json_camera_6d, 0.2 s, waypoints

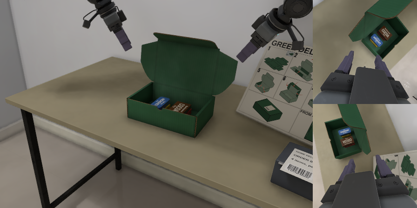R 285 -161 902, -38 50 78, 64 -46 61, 64. L -109 -219 1061, 46 79 41, 13 39 -91, 65. Base. Camera 522, 2 -89 -45
{"right": {"position": [0.285, -0.161, 0.902], "rotation": [-0.667, -0.731, 0.146, 0.641, -0.462, 0.613], "gripper": 0.064}, "left": {"position": [-0.109, -0.219, 1.061], "rotation": [0.878, -0.473, -0.074, 0.134, 0.392, -0.910], "gripper": 0.065}, "base": [0.000, 0.000, 0.000]}

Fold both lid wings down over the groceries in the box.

{"right": {"position": [0.273, -0.160, 0.925], "rotation": [-0.593, -0.753, 0.286, 0.676, -0.272, 0.685], "gripper": 0.064}, "left": {"position": [-0.081, -0.255, 1.096], "rotation": [0.836, -0.378, -0.398, -0.250, 0.384, -0.889], "gripper": 0.065}, "base": [0.000, 0.000, 0.000]}
